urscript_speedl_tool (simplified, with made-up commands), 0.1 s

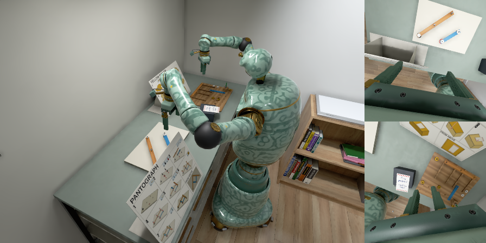R 153 631 1357, 0 100 0, -25 0 97, 30. L -43 592 746, 0 100 0, 42 0 91, 110. Base. Camera 937, 0 63 78, 100 -1 0

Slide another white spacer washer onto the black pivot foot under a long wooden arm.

right: speedl(in_tool([-0.180, 0.166, 0.167, 0.01, 0.01, -0.13]), a=5)
right: rq_move(186)
left: speedl(in_tool([0.000, 0.000, 0.000, 0.00, 0.00, 0.00]), a=5)
left: rq_move(0)
set_base([0.000, 0.000, 0.00])
